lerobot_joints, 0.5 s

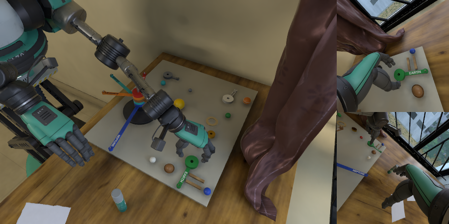R joints 54 37 -37 132 35 -109 54, 462 -119 172, 0 0 -100, 100 0 0, 96, tips 15 -12 123, 21 106 124, 4 106 125, -13 107 122, -28 104 102. L joints 73 2 -47 49 11 -77 55, 723 75 56, 0 1 -100, -93 -36 0, 54, tips 14 -12 124, 23 -81 125, 6 -81 125, -10 -40 66, -21 -39 60. Torso joints 190. Base. Camera 835 -269 641, -34 58 -74, 86 50 0
{"right_j1.pos": 53.7, "right_j2.pos": 36.8, "right_j3.pos": -37.4, "right_j4.pos": 132.4, "right_j5.pos": 34.6, "right_j6.pos": -109.1, "right_j7.pos": 54.1, "right_grip.pos": 100, "right_thumb_x.pos": 14.9, "right_thumb_y.pos": -12.0, "right_thumb_z.pos": 123.1, "right_index_x.pos": 21.1, "right_index_y.pos": 105.6, "right_index_z.pos": 124.2, "right_middle_x.pos": 3.9, "right_middle_y.pos": 106.3, "right_middle_z.pos": 125.3, "right_ring_x.pos": -12.6, "right_ring_y.pos": 106.7, "right_ring_z.pos": 121.6, "right_little_x.pos": -28.1, "right_little_y.pos": 104.4, "right_little_z.pos": 102.2, "left_j1.pos": 73.2, "left_j2.pos": 1.9, "left_j3.pos": -46.6, "left_j4.pos": 49.4, "left_j5.pos": 11.2, "left_j6.pos": -76.6, "left_j7.pos": 54.6, "left_grip.pos": 57, "left_thumb_x.pos": 14.5, "left_thumb_y.pos": -11.9, "left_thumb_z.pos": 124.2, "left_index_x.pos": 23.5, "left_index_y.pos": -81.1, "left_index_z.pos": 125.3, "left_middle_x.pos": 5.9, "left_middle_y.pos": -81.3, "left_middle_z.pos": 124.9, "left_ring_x.pos": -10.2, "left_ring_y.pos": -40.0, "left_ring_z.pos": 65.9, "left_little_x.pos": -21.1, "left_little_y.pos": -39.4, "left_little_z.pos": 59.6, "t1.pos": 189.9, "forward.pos": 0.0, "left.pos": 0.0, "turn_left.pos": 0.0}

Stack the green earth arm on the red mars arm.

{"right_j1.pos": 53.8, "right_j2.pos": 36.8, "right_j3.pos": -37.4, "right_j4.pos": 132.4, "right_j5.pos": 34.6, "right_j6.pos": -109.1, "right_j7.pos": 54.1, "right_grip.pos": 100, "right_thumb_x.pos": 14.9, "right_thumb_y.pos": -12.0, "right_thumb_z.pos": 123.1, "right_index_x.pos": 21.1, "right_index_y.pos": 105.6, "right_index_z.pos": 124.3, "right_middle_x.pos": 3.9, "right_middle_y.pos": 106.3, "right_middle_z.pos": 125.3, "right_ring_x.pos": -12.6, "right_ring_y.pos": 106.7, "right_ring_z.pos": 121.6, "right_little_x.pos": -28.1, "right_little_y.pos": 104.3, "right_little_z.pos": 102.2, "left_j1.pos": 71.5, "left_j2.pos": 0.8, "left_j3.pos": -47.2, "left_j4.pos": 45.7, "left_j5.pos": 9.9, "left_j6.pos": -72.2, "left_j7.pos": 55.7, "left_grip.pos": 48, "left_thumb_x.pos": 15.5, "left_thumb_y.pos": -16.9, "left_thumb_z.pos": 124.2, "left_index_x.pos": 23.5, "left_index_y.pos": -76.1, "left_index_z.pos": 125.3, "left_middle_x.pos": 5.9, "left_middle_y.pos": -77.3, "left_middle_z.pos": 124.9, "left_ring_x.pos": -10.3, "left_ring_y.pos": -40.0, "left_ring_z.pos": 66.1, "left_little_x.pos": -21.5, "left_little_y.pos": -39.3, "left_little_z.pos": 58.9, "t1.pos": 189.9, "forward.pos": -0.2, "left.pos": 0.0, "turn_left.pos": 0.0}
